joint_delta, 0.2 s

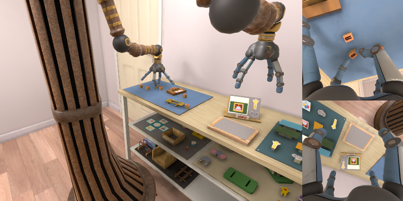R joints 67 50 -89 95 50 -94 -64, 644 -388 284, 0 0 -100, 0 100 0, 195, tips 0 -110 179, 109 0 179, 0 109 179, -109 0 179. L joints -42 13 76 80 -12 -84 9, 541 400 51, 0 0 -100, -76 -65 0, 35, tips 0 28 178, 146 0 158, 0 -27 179, -146 0 158. Torso joints 676. Base. Camera -112 -875 539, 38 82 -42, 91 -43 -1

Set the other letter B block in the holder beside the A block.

R500500500501500500500500t500500500m500500500 L512504495479496519498492t500497501i499500501m500505500r500500500 B500500500
